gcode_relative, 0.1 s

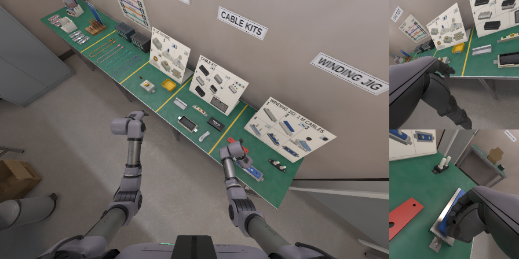R 344 -330 49, 1 -1 -100, -54 -84 0, 20, tips 14 27 124, 22 61 125, 5 64 125, -12 43 56, -28 40 51. L 537 315 236, 0 0 -100, -100 0 0, 96, tips 15 12 123, 26 -105 124, 5 -106 125, -16 -106 122, -40 -102 103. Base. Camera 216 1 968, 36 1 -93, 2 -100 0

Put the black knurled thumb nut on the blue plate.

T1 G91 G1 X-0.3 Y-0.4 Z0.3 A-0.2 B0.2 C-2.5 S5.3
